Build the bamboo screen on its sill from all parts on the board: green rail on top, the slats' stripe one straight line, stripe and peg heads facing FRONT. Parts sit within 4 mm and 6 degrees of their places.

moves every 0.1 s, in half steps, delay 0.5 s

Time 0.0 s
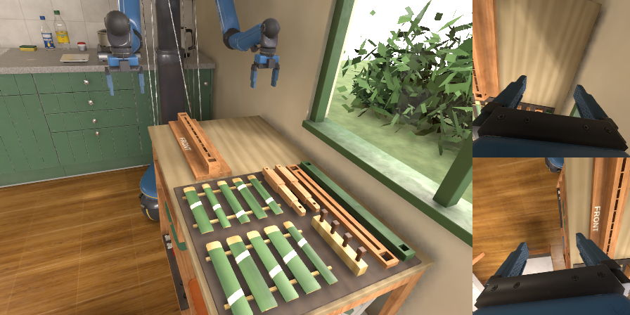C531 R403588497500600500591500542094e387554571 L534588546500600500591500542094e498550615

hold
B500499502
B498496506
B496491511
L497498501 B494486517
B493481522
B492477527
B490473532
B489470537
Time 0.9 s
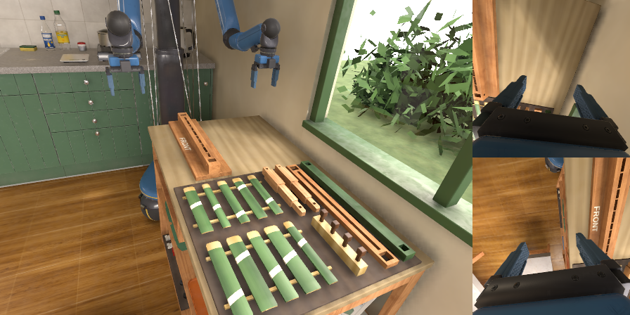C531 R404588496500600500590500543094e387554571 L535588548500600500590500543094e498550615

B488467542
B487463546
B486460550
B485457553
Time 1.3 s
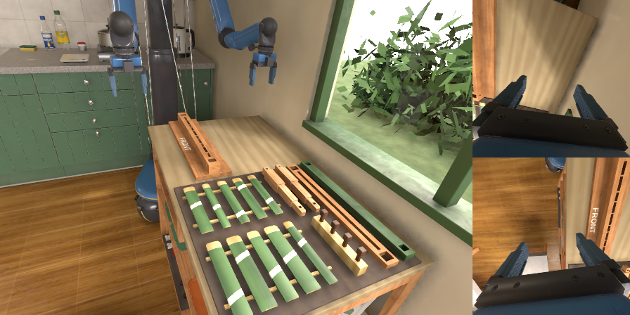C531 R406588495500600500587500550094e384554568 L532587556500600500587500550094e492550620

B484455555
B483452557
B483451560
B483450562
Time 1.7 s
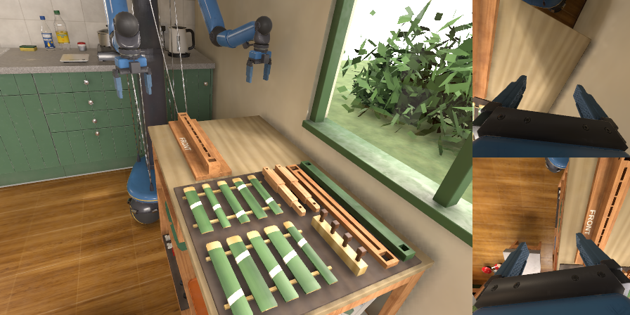C531 R411588493500600500579500561094e380554563 L529588571500600500579500561094e480550628

B483450562
B483449562
B483448563
B483449563
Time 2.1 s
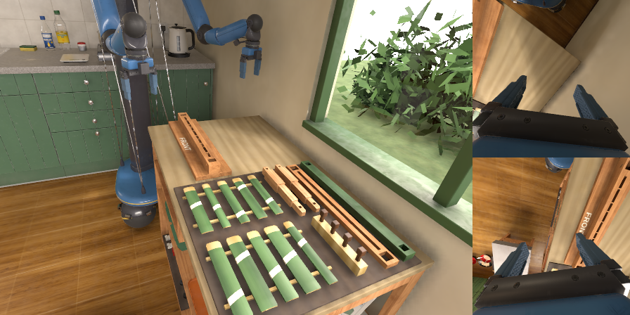C531 R418588492500600500567500574094e375554555 L520587588500600500567500574094e463550637

B483450562
B483451559
B484453557
B485456555
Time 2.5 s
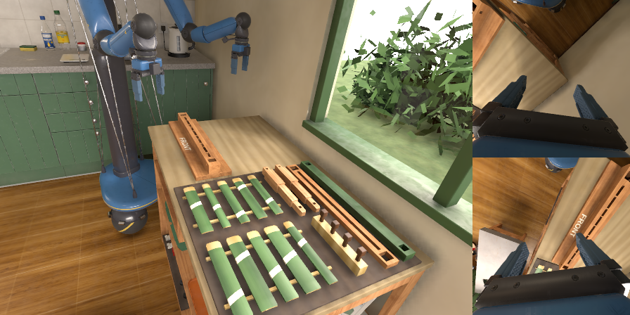C531 R426588491500600500552500586094e371554545 L507587606500600500552500586094e442550642

B485458553
R502500501 B486460550
B487463545
B488467541
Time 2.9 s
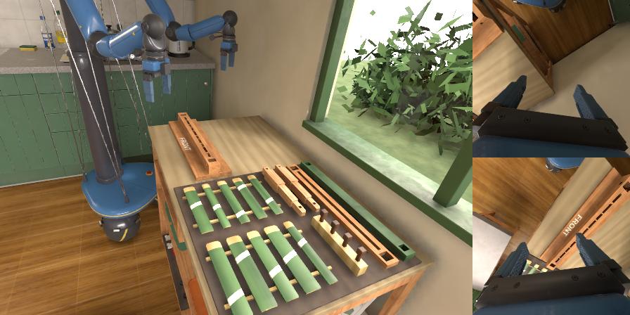C531 R433588492500600500535500594094e370554535 L491587620500600500535500594094e420550644

B489470537
B490474532
B491478527
B493483522
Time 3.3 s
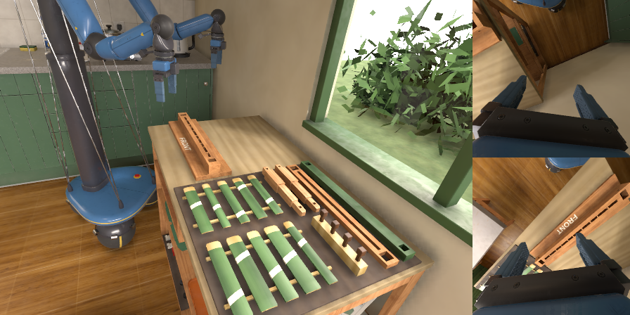C531 R440588495500600500519500598094e370554526 L476587630500600500519500598094e402550642

B495487517
B497491511
B498495505
B499498502
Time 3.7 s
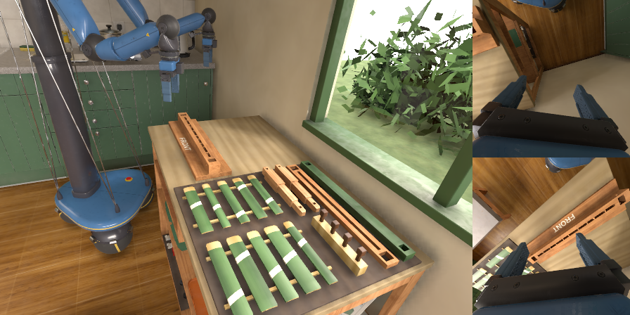C531 R444588496500600500508500600094e371554520 L465587635500600500508500600094e389550638

B499497503
B498493507
B496488511
B495484514
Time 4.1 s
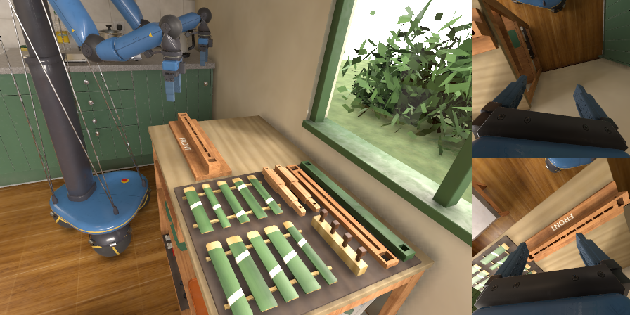C531 R445588497500600500504500600094e372554517 L460587637500600500504500600094e384550636

B494481517
B494478521
B493474524
B492471527
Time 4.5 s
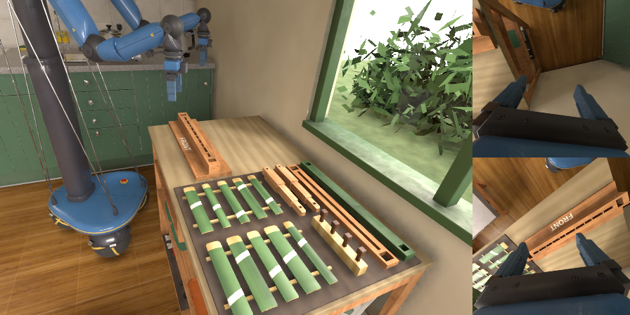C531 R446588498500600500502500600094e372554516 L459588638500600500502500600094e382550636

B491468530
B490465533
B490462535
B489460537
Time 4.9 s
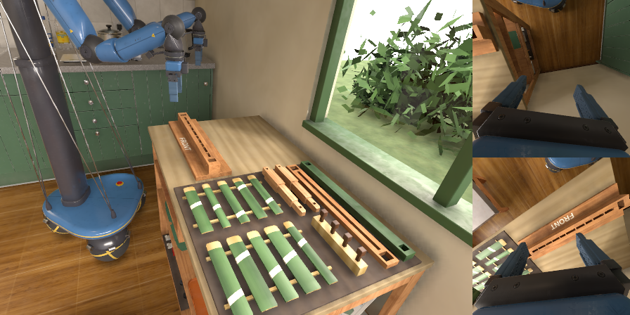C531 R448588497500600500496500600094e373554511 L453587637500600500496500600094e377550631

B488457540
B488455542
B488453544
B487451545
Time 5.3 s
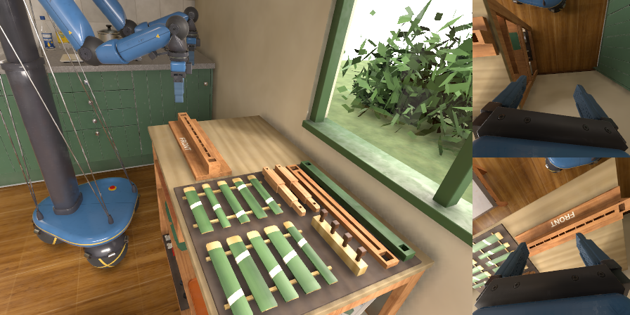C531 R451588496500600500487500599094e375554503 L442588636500600500487500599094e368550623

B486449547
B486448548
B487448549
B486447550
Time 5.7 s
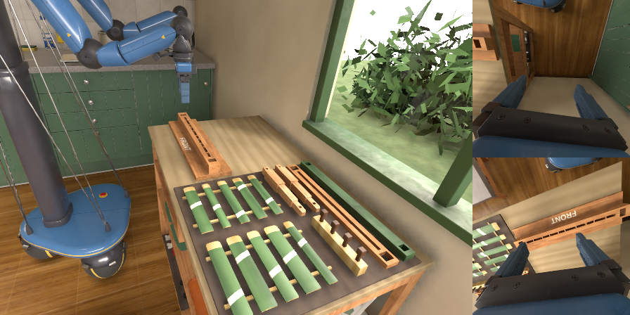C531 R456588495500600500474500597094e379554493 L429587632500600500474500597094e357550611

B486446550
B486445550
B486445551
B486446550
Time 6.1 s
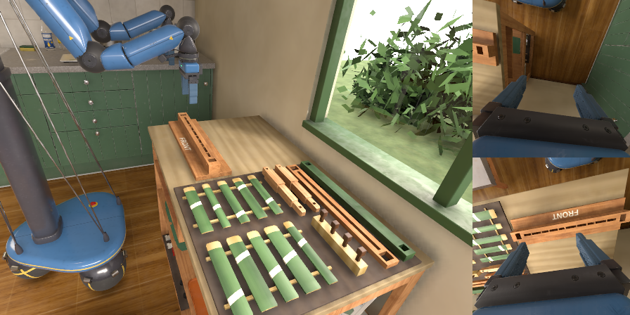C531 R461588494500600500460500592094e385554481 L414587626500600500460500592094e346550595

B486447550
B486447549
B486448548
B487450547
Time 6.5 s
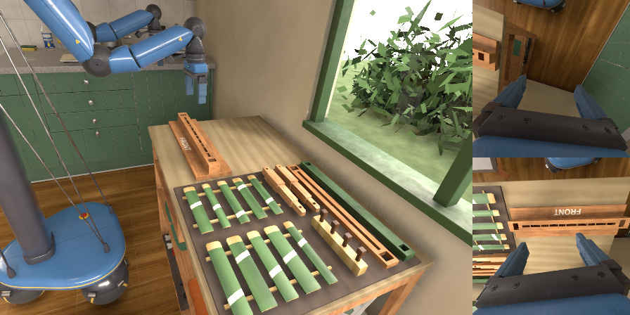C531 R466588495500600500446500584094e394554470 L400588618500600500446500584094e338550576

B487451546
B488453544
B488455542
B488457540
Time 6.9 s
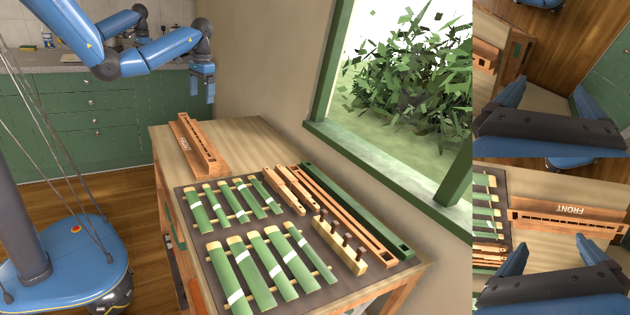C531 R472588495500600500434500575094e404554460 L387587607500600500434500575094e332550556

B489459538
B490462535
B490465532
B491469530
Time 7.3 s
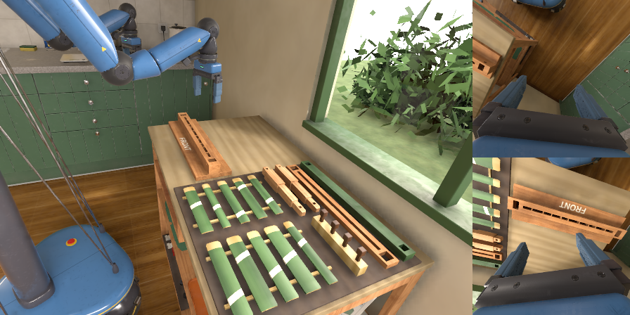C531 R477588497500600500424500565094e415554453 L377587596500600500424500565094e329550538

B492472527
B493474524
B493477521
B494481518
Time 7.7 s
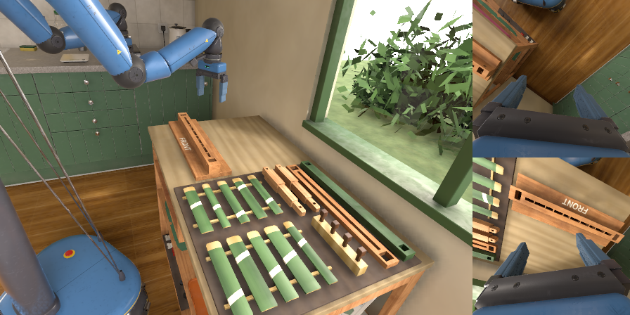C531 R480588499500600500417500556094e424554448 L370587586500600500417500556094e330550522

B495486514
B497489510
B498492507
B499496504
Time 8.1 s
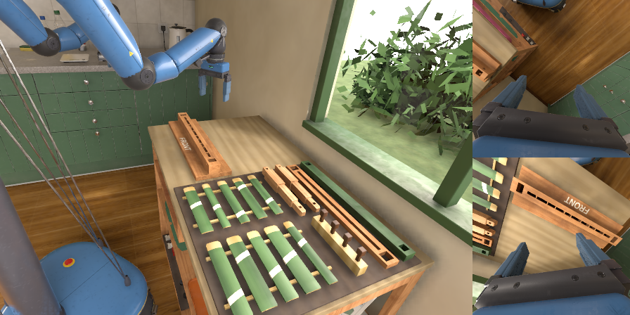C531 R483588501500600500413500549094e431554445 L365587578500600500413500549094e331550511

hold
hold
hold
hold
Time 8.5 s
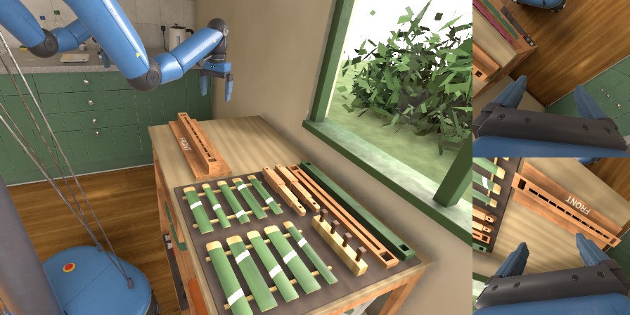C531 R484588502500600500411500546094e435554444 L364587574500600500411500545094e332550505

hold
hold
B500496500
B500486499
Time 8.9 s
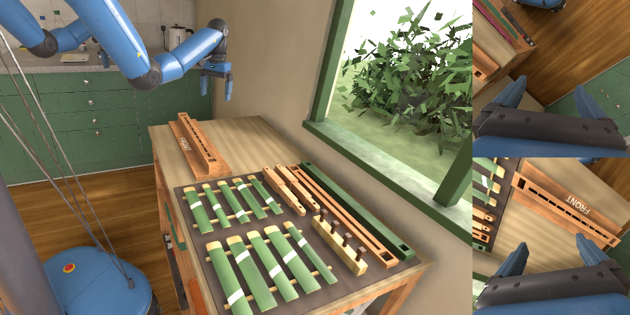C531 R484588502500600500411500545094e436554444 L363588574500600500411500545094e332550504

B500472497
B500462496
B500459496
B500465497
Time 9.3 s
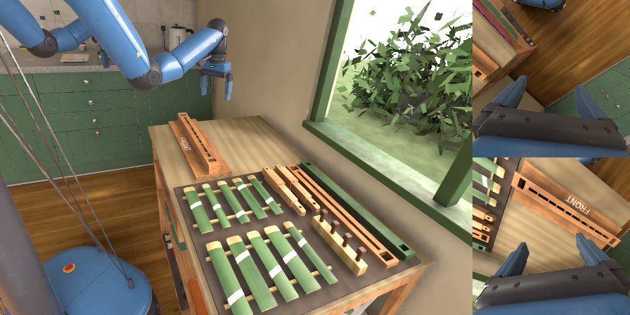C531 R484588502500600500411500545094e436554443 L363587574500600500411500545094e332550504

B500478498
hold
hold
hold
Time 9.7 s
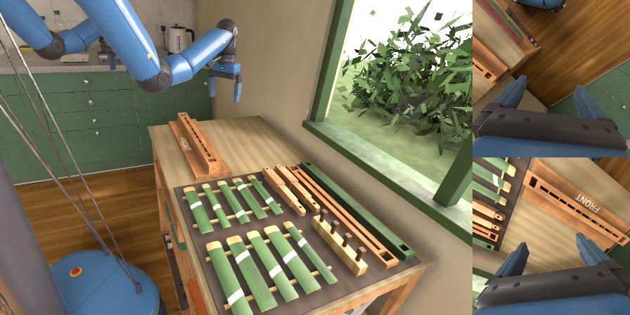C531 R495588496500600500411501546094e445554438 L375588569501600500411501546094e342550499

hold
hold
hold
hold
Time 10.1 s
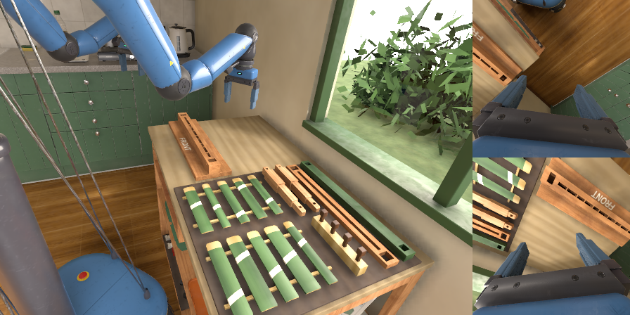C531 R506589490499600501411499546094e455554432 L387587563499600501411499546094e352550494

hold
hold
hold
R502502495500496500500 L493502501499496497500
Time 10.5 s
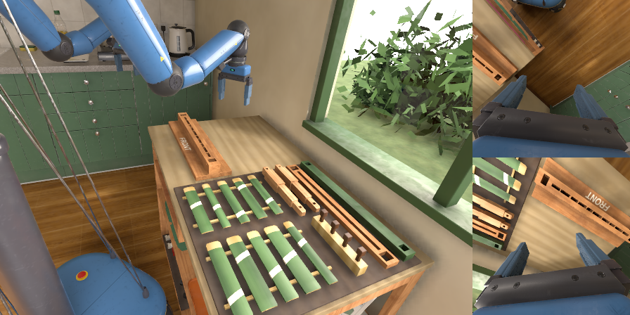C531 R502588492500600500411500546094e454554433 L382588565500600500411500546094e351550495

R517512481502492501500 L498502499498492495500
R534524465506486501500 L499504497493484490500
R546534453508478501500 L493506497490478489500
R552538444508474501500 L487506499489474486500
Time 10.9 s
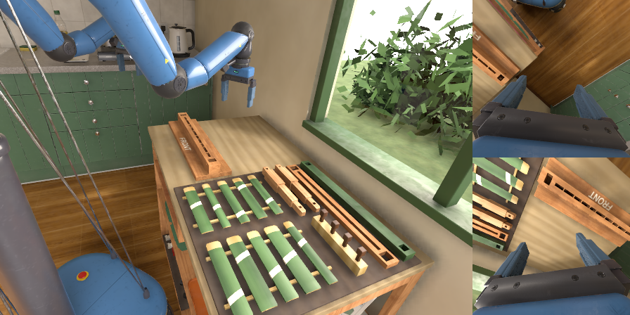C531 R504588491500600500411500546094e455554433 L384587565500600500411500546094e352550495

R552540440509470500500 L483506503488472483500
R551542436509470500500 L483506503488470483500
R551544436509470500460 L484504501488470483500
R554546435510468498460 L487504500485470484500
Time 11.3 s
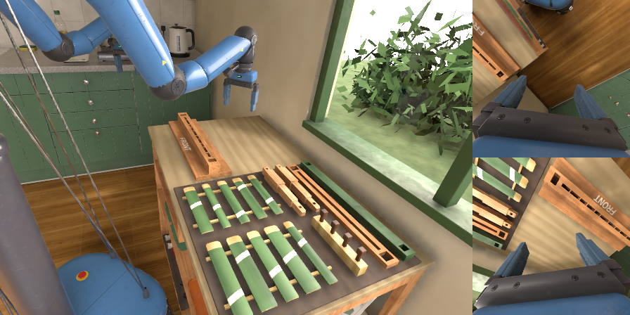C531 R508592486499600503408498538094e455555430 L383589565506600497408506538094e350551495

R555546433510468498460 L487502500485470484500
R550546433509470500500 L487498500485470484500
R548548434509468500460 L487496500485472484500
R547552436510468498463 L484496501485472484500
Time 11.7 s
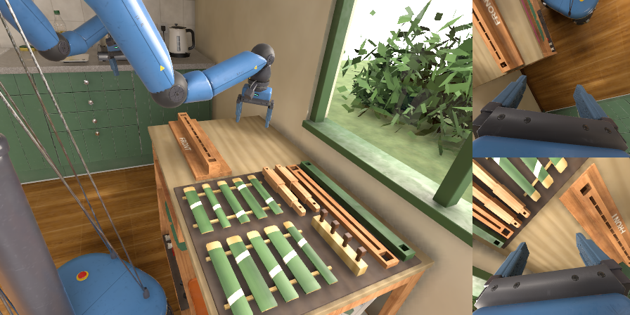C531 R520601472497600509401495516094e457557422 L379590565519598490403520515094e346551496

R543554438511468496500 L484496501483472484500
R536552446511472496500 L484494501483472484500
R530548454508476497500 L483490503482472485500
R519536467505482498500 L483490503482472485500
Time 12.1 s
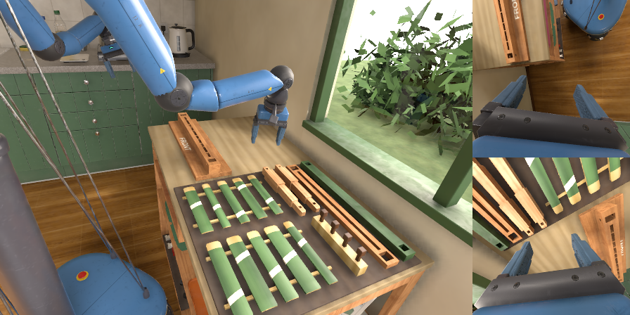C531 R532612457494599516400495492070e462557416 L376590565534593485406533490094e341551497

R511522481503488497500 L483488503481472483500
R503510493 L482488505481474483500
L480486506481474483500
L480484506481474483500
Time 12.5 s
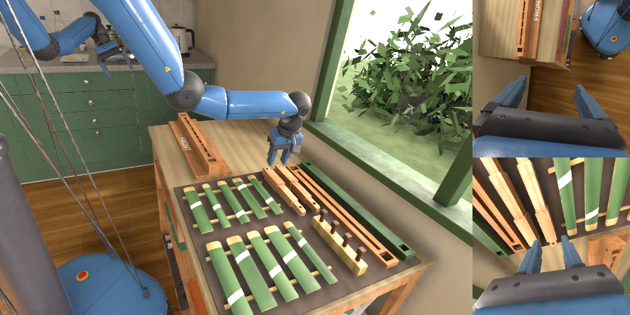C531 R541624445491597522405498469040e469554411 L373589566548586483416541465094e336551497

L479482503481474485500
L479480503481476485500
L478480505480476482500
L477478507480476482500
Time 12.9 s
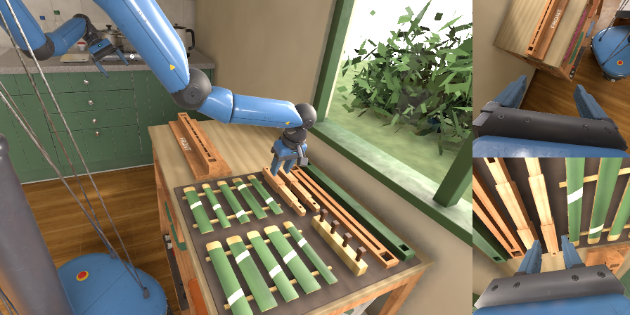C531 R543629441490597524408500462040e473552410 L369586567562576483431544443094e331552498

L473478505480476482500
L472478505479476479500
L472476505479478479500
L471474506480480482500
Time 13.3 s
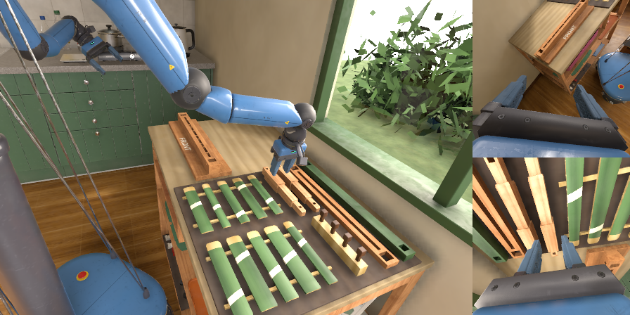C531 R543629441491597524408500462040e473552410 L364582568575565486449541424094e327552497

L469472506479480479500
L467472505479478479500
L465472504479480479500
L461470504478482477500
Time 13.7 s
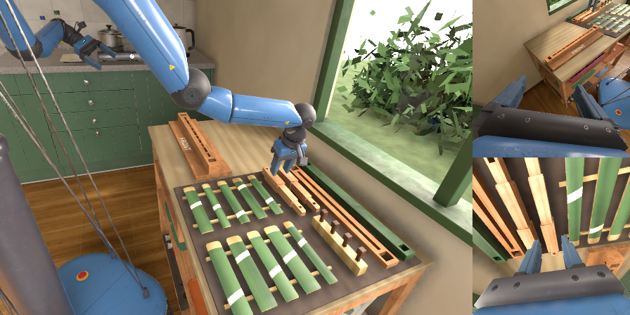C531 R543629441491597524408500462040e473552410 L358577569586551491471534410094e322552496

L459470503478482477500
L462472502481484478500
L466474502484486482500
L475480502487490485500
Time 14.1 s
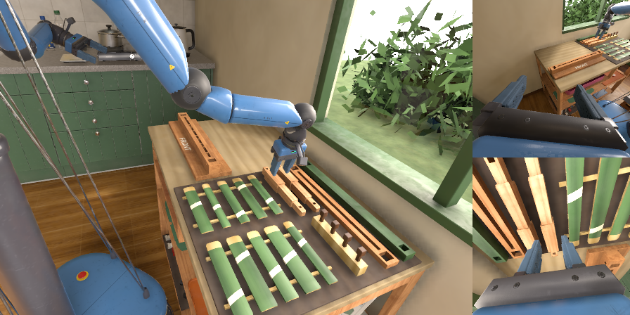C531 R543629441491597524408500462040e473552410 L351571571593536499490521403094e318553495

L484488501492494490500
hold
L498498499
hold
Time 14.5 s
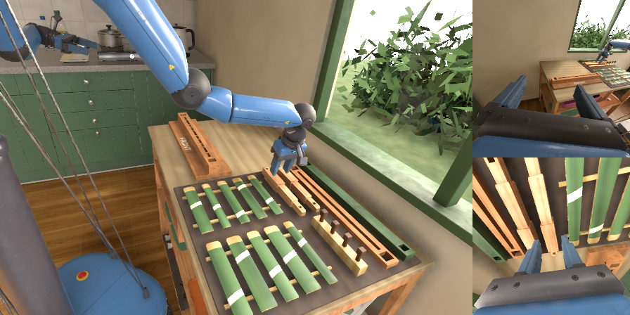C531 R543629441491597524408500462040e473552410 L342565571598520507506506400094e314553493

hold
hold
hold
R501500498
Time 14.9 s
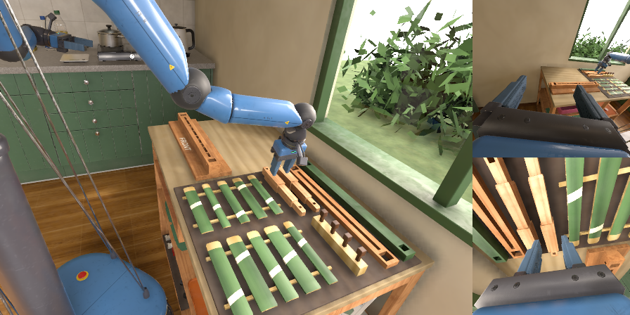C531 R543629441491597524408500462040e473552410 L339563572599514510510500400094e312553492

R503500497 L503500499
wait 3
R500510500
R503522499
R504534500
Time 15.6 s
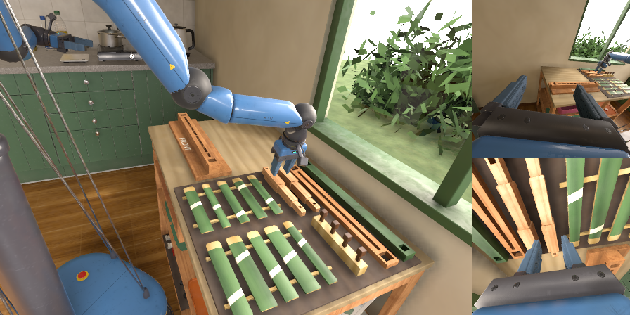C531 R543629441491597524408500462040e473552410 L340563571598514510510500400094e312553492

R504544500
R503540499
R501532498
R500522500
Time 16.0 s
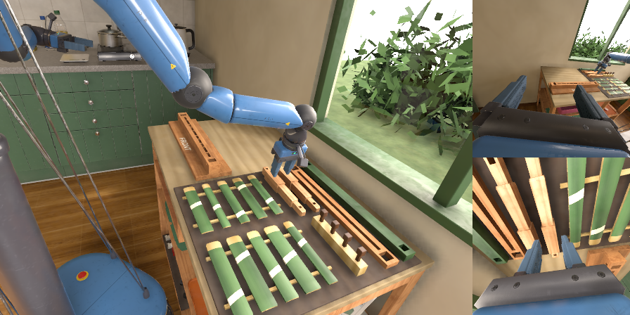C531 R543630441491597524408500462040e474552410 L340563571599514510510500400094e312553492

R500512500
hold
hold
R500500500502500501460
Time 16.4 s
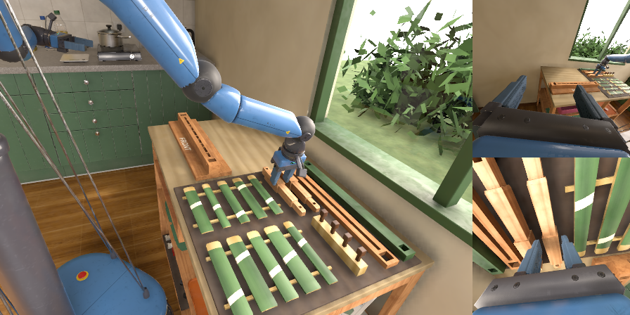C531 R544639441490597524408500462040e479548411 L340563571598514510510500400094e312553492

hold
R501500498500500500500
hold
hold
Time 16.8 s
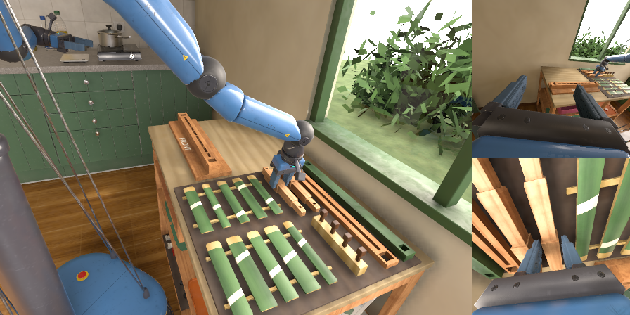C531 R544642441491597524408500462040e482546411 L340563571598514510510500400094e312553492

hold
hold
hold
R500492500
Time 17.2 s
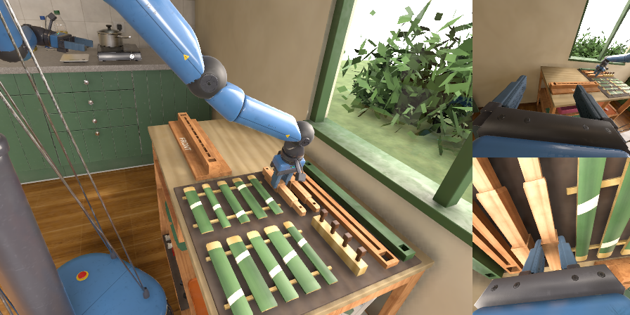C531 R544642441490597524408500462029e482545411 L340563571598514510510500400094e312553492

R500484500
R501472503
R498460505499498497500
R492452514496494494500
R481452527493490492500
R471454544489484486500
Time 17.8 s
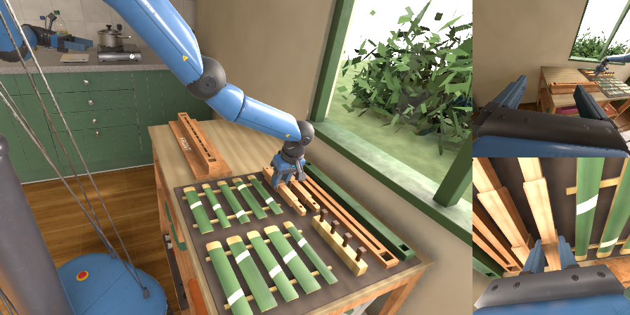C531 R544641441490597524408500462029e481546411 L340563571598514510510500400094e312553492

R462456555486480483500
R456456563485478480500
R454456567486478478500
R451458570487478476500
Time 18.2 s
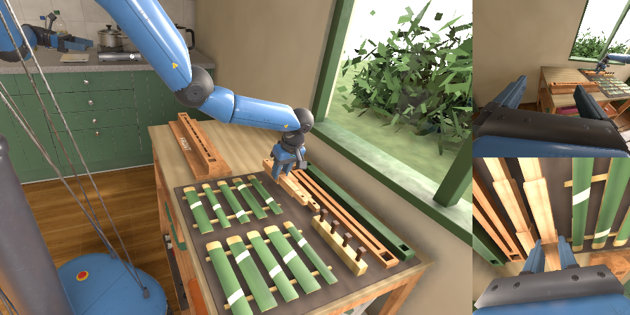C531 R543632443493597522409502459029e474551411 L340563571598514510510500400094e312553492

R451460570487478476500
R452460571487478474500
R452460572487480474500
R449462573487478474500
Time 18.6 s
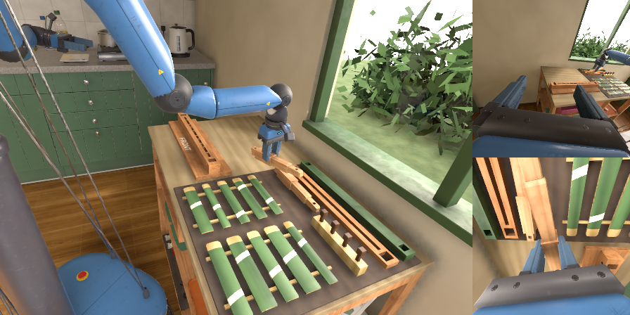C531 R534622456505599510417510445029e461557414 L340563572598514510510500400094e312553492

R449462573489478475500
R448462575490478474500
R446462574492478474500
R444462574492478474500
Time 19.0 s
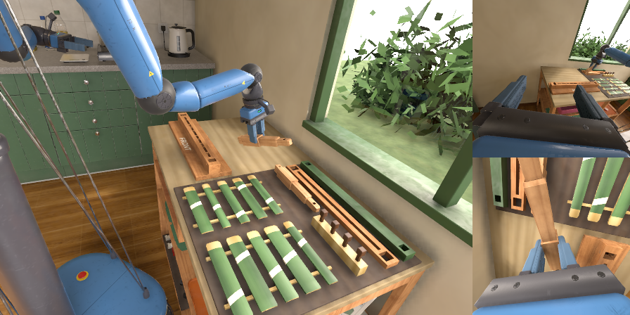C531 R523613471523597502430518431029e450560418 L340563571598514510510500400094e312553492

R444462575492478474500
R442462575492478474500
R442462575492478474500
R441462572492478474500
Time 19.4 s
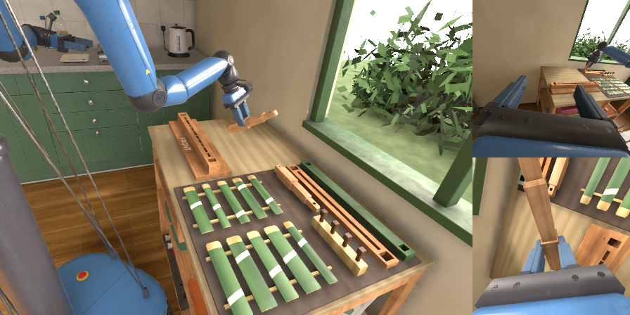C531 R512605488542591499447524418029e443561422 L340563572598514510510500400094e312553492

R439460571492478474500
R435460571492478474500
R435460569492480474500
R435458569491480476500
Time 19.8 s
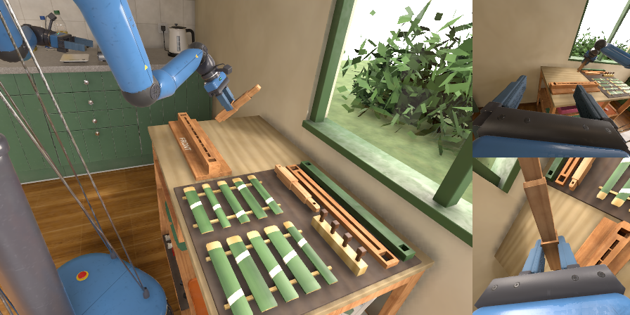C531 R499596505560580502467527409029e437560428 L340563571598514510510500400094e312553492

R434458569491480476500
R432458568492480474500
R432458568494480475500
R433456566494480475500
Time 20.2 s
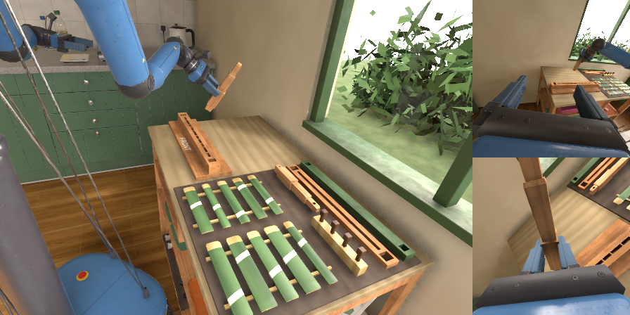C531 R485588521574567508488525404029e432558436 L340563572598514510510500400094e312553492

R433454566492480474500
R430454567491480476500
R430456567491480476500
R437458561493480477500
